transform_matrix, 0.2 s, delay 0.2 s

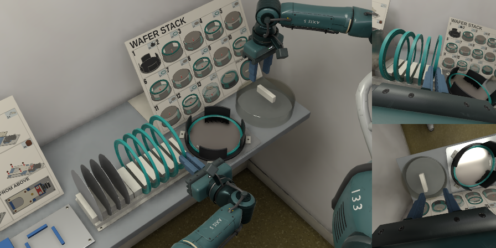R 535 -333 1041, 1 1 -100, 24 97 1, 44. L 540 11 989, 96 -24 -13, -25 -97 0, 6. Base. Camera 83 564 1920, 42 -52 -74, -79 -61 -2
right matrix: -0.972 0.235 0.008 0.535 0.235 0.972 0.007 -0.333 -0.006 0.008 -1.000 1.041; gripper: 0.044
left matrix: 0.122 -0.245 0.962 0.540 -0.032 -0.969 -0.243 0.011 0.992 -0.001 -0.126 0.989; gripper: 0.006
base: 0.000 0.000 0.000

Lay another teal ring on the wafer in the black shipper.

left matrix: 0.120 -0.246 0.962 0.540 -0.021 -0.969 -0.246 0.011 0.993 0.010 -0.122 1.073; gripper: 0.000
